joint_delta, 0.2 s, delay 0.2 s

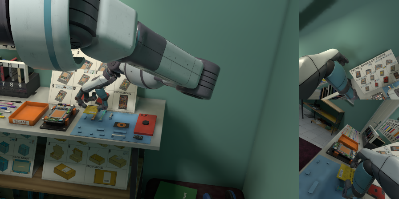R joints 60 46 -69 91 88 -53 -47, 641 -143 49, 0 -1 -100, 20 98 -1, 30, tips 24 24 135, 24 92 136, 9 56 79. L joints 88 23 -55 101 47 -105 58, 726 -4 509, 0 0 -100, -100 0 0, 119, tips 22 14 152, 30 -130 154, 6 -130 154. Torso joints 552. Camera -634 -375 707, 91 -1 -42, 2 -100 7

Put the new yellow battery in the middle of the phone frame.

R508441472532414515615485t500507498i501493498m500500500
